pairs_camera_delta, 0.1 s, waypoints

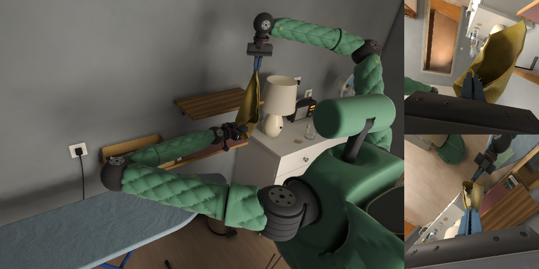R 260 -308 1242, -4 85 53, -100 -6 2, 3. L 223 -32 1357, 78 -18 60, -61 -44 66, 3. Base. Camera 975, 4 -85 -53

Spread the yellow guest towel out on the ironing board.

R: position x=+2 y=+6 z=+3 rotation rx=+0.0 ry=+7.6 rz=+5.1 grip=-3 | L: position x=-11 y=-1 z=-9 rotation rx=-1.7 ry=-0.1 rz=+2.8 grip=-3 | base forward=+0 left=-1 turn_left=+0.0
